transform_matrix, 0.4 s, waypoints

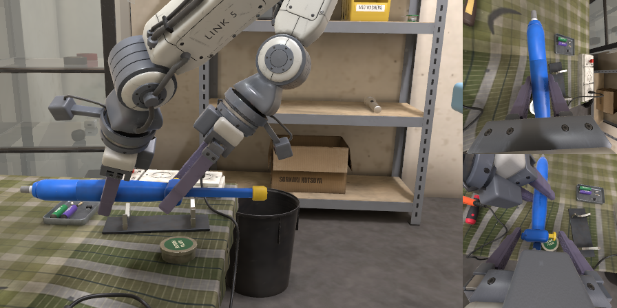R 824 -45 542, 63 3 -78, 5 -100 0, 80. L 921 -41 533, 36 -49 -79, 6 -84 54, 31. Camera 696 609 780, 6 -96 -26, -100 -7 1
right matrix: 0.774 0.052 0.631 0.824 0.042 -0.999 0.030 -0.045 0.631 0.003 -0.775 0.542; gripper: 0.080
left matrix: 0.929 0.055 0.365 0.921 0.242 -0.837 -0.490 -0.041 0.278 0.544 -0.791 0.533; gripper: 0.031

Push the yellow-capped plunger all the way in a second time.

right matrix: 0.770 0.060 0.636 0.722 0.043 -0.998 0.042 -0.050 0.637 -0.006 -0.771 0.545
left matrix: 0.930 0.056 0.364 0.921 0.242 -0.837 -0.491 -0.042 0.278 0.545 -0.791 0.533; gripper: 0.021
